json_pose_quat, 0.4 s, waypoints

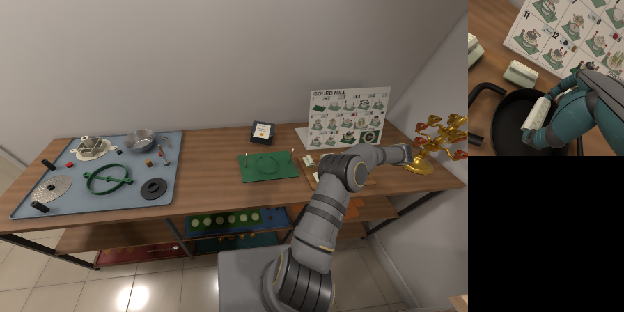R 466 -412 70, 5 16 -99, 97 -25 1, 31, tips 12 10 105, 13 69 105, 5 38 53. Base. Head -6 47. Camera 19 150 662, 68 -7 -73, -10 -99 0
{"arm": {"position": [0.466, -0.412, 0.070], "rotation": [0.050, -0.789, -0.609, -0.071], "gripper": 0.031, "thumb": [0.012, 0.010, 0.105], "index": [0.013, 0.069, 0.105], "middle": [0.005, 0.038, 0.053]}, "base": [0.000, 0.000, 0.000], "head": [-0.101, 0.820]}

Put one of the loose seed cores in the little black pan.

{"arm": {"position": [0.465, -0.412, 0.034], "rotation": [0.046, -0.789, -0.609, -0.075], "gripper": 0.016, "thumb": [0.013, 0.021, 0.103], "index": [0.014, 0.057, 0.104], "middle": [0.005, 0.037, 0.054]}, "base": [0.000, -0.001, -0.001], "head": [-0.103, 0.820]}
